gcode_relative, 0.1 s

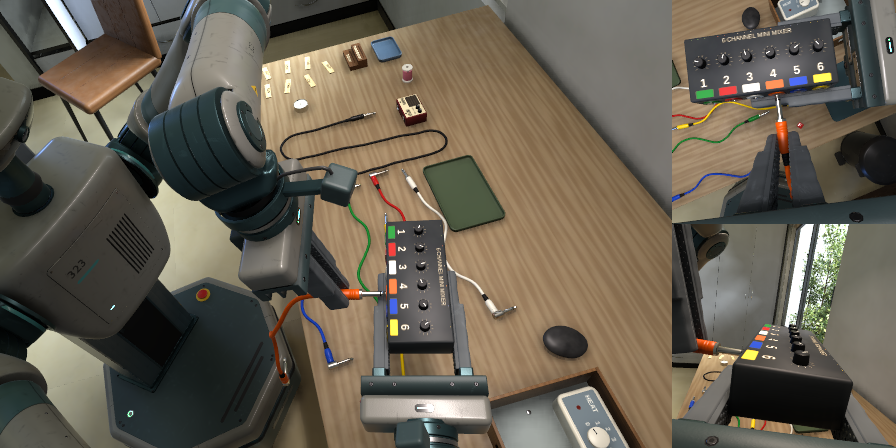R 696 37 1078, -34 94 0, 94 34 2, 70. L 614 -15 1106, 23 9 -97, 35 -94 -1, 11. Camera 777 -232 1601, -33 50 -80, 91 38 -14

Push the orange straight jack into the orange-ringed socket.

T1 G91 G1 X0.0 Y0.0 Z0.0 A0.0 B0.0 C0.0 S60.0
T2 G91 G1 X0.0 Y0.0 Z0.0 A0.0 B0.0 C0.0 S0.0
